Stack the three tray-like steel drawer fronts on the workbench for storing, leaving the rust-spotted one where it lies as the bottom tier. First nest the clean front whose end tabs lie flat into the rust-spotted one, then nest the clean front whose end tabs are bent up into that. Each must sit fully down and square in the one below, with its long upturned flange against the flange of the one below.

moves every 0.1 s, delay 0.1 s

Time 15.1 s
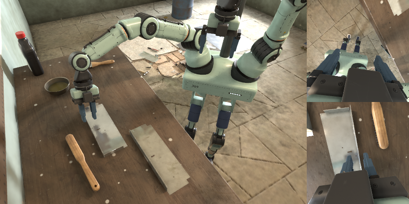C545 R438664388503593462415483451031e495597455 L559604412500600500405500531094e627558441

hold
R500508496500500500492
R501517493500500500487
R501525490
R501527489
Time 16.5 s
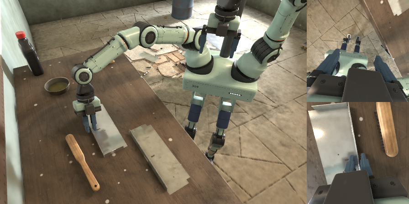C545 R439676383503593462415483451018e494605451 L559604412500600500405500531094e627558441

hold
hold
R500496501
R501485501
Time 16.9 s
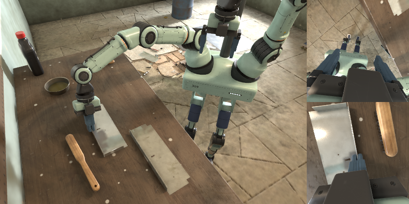C545 R439675383504593462414484451003e494605451 L559604412500600500405500531094e627558441

R503470501
R504457500
R513456494500500501500
R531463485501500499500
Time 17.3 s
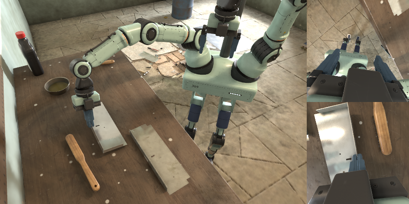C545 R440667383504593463414483451001e495602452 L559604412500600500405500531094e627558441

R549477477502500497500
R562490471502500496500e528475488
R567498468503500495500e529479485
R570502468503500495500e529484484
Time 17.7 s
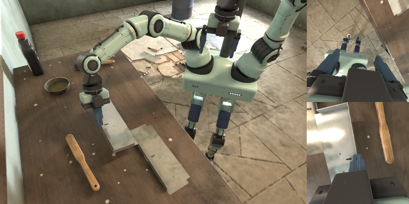C545 R454660376506593464414486451001e501593451 L559604412500600500405500531094e627558441

R570502468503500494500e527488483
R570503468503500494500
R570505468503500494500
R570504467503500495500
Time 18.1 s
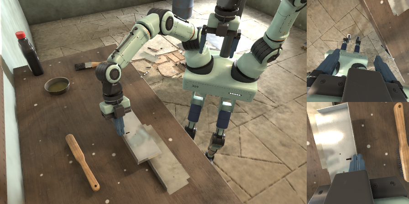C545 R475661366511594467413493451001e510589446 L559604412500600500405500531094e627558441

R567508469503500495500
R562513471503499495500
R549521478
R531528486
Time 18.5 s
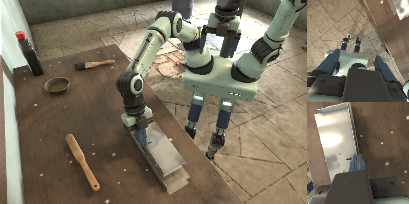C545 R495664356516594470413499450001e517589439 L559604412500600500405500531094e627558441

R515526493
R505519498500500499500
hold
hold
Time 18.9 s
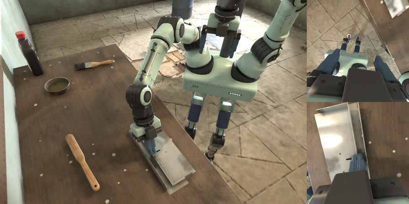C545 R501671353517594471413500450001e519592436 L559604412500600500405500531094e627558441

hold
R500499501
hold
R500501501
R500505501500500499500
R500509501
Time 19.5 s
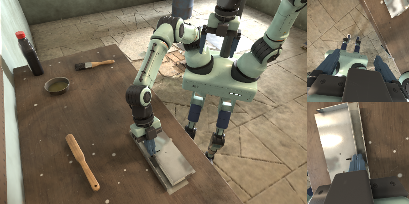C545 R501672353517594470413500450001e519592436 L559604412500600500405500531094e627558441

R500510500
R500508500
hold
hold
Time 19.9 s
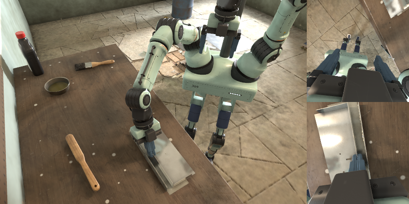C545 R501675353518594470413501450001e519593435 L559604412500600500405500531094e627558441

hold
hold
R500500500500500500512
hold
hold
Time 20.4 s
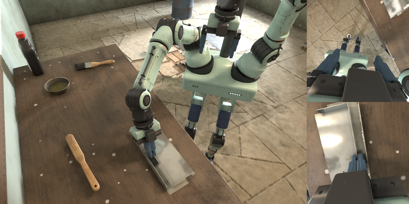C545 R501675353518594470413501450013e519594435 L559604412500600500405500531094e627558441

hold
R500493501
R500479500
R498472499
R495477497
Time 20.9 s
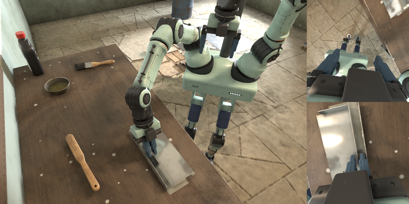C545 R501672353518594470413501450013e519593435 L559604412500600500405500531094e627558441

R490488494
R486496491
R486499491500500501540
R490500494500500501540
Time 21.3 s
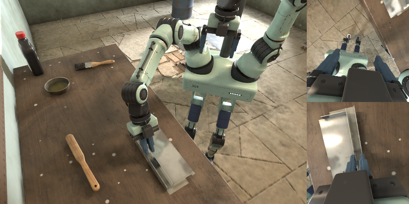C545 R498667351518594470413501450013e518594435 L559604412500600500405500531094e627558441

R495500497500500501540
R498500499500500500540
R499500500500500500540
R500500500500500500540
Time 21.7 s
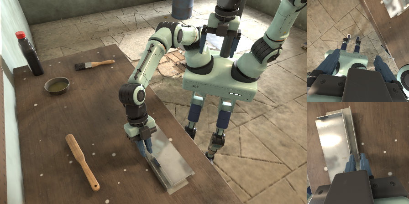C545 R496667350517594470413500450033e518596434 L559604412500600500405500531094e627558441

R500500500500500500511
hold
R500504500
R500512500
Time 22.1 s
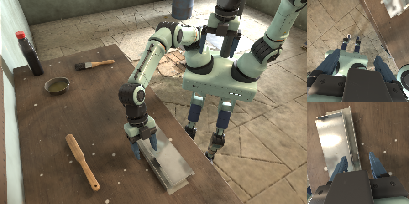C545 R496667350517594470413500450059e518596434 L559604412500600500405500531094e627558441

R500518500
R500520500
R500517500
R500511500
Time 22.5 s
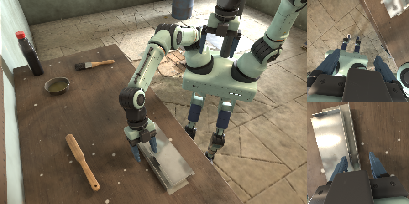C545 R496672350517594471413500450059e517598433 L559604412500600500405500531094e627558441

R500506500
hold
hold
hold
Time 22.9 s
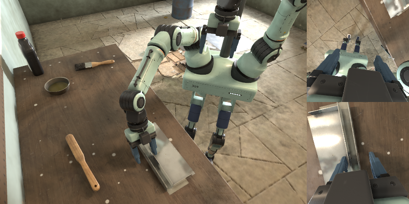C545 R496675350517594470413500450059e517599433 L559604412500600500405500531094e627558441

R500500500500500500460
R500500500500500500460
R500500500500500500460
R499500499500500500476
hold
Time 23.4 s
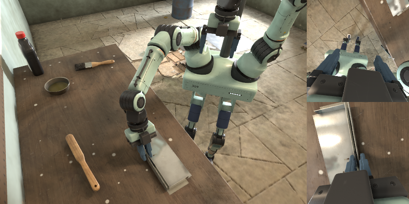C545 R496674351517594471413500450015e517599433 L559604412500600500405500531094e627558441

R500500500500500500500
hold
hold
hold
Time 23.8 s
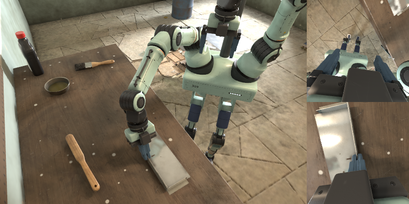C545 R496674350517594470413500450003e517599433 L559604412500600500405500531094e627558441

R500500500500500500516
hold
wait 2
R500498500
R498488504
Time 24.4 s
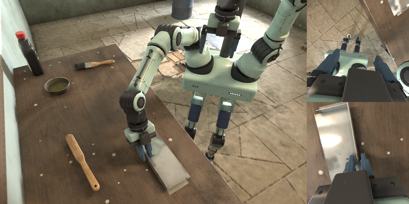C545 R496674350517594470413500450019e517599433 L559604412500600500405500531094e627558441

R496474509500500500520
R497458517
R501447525500500500540
R507441533500500500537
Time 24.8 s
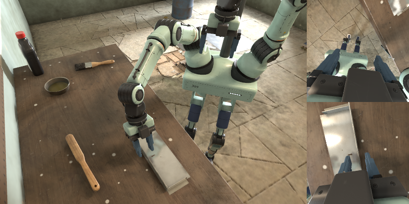C545 R495667353517594470413500450052e517595435 L559604412500600500405500531094e627558441

R512442538500500500534
R514450536
R512460530
R508475519
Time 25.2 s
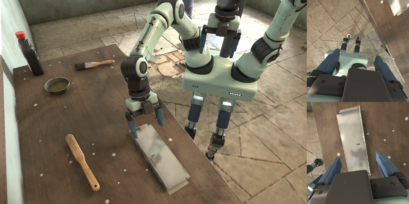C545 R498649364517594470413499450094e519579447 L559604412500600500405500531094e627558441

R504487510
hold
hold
hold
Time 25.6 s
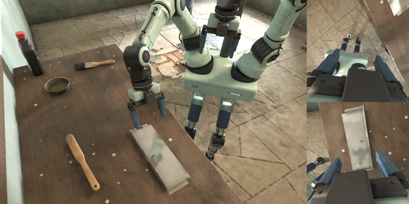C545 R500645368517594470413500450094e520574452 L559604412500600500405500531094e627558441

hold
hold
hold
hold
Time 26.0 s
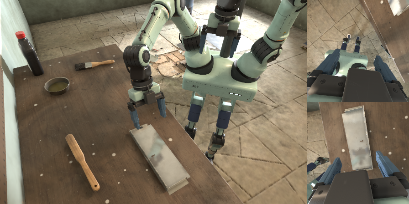C545 R500644368517594470413500450094e520574452 L559604412500600500405500531094e627558441

hold
hold
hold
hold
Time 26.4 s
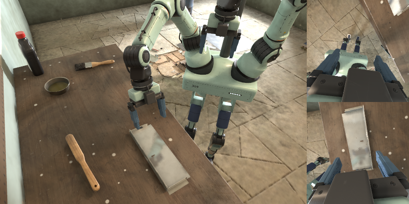C545 R500645368517594470413500450094e520574452 L559604412500600500405500531094e627558441

done
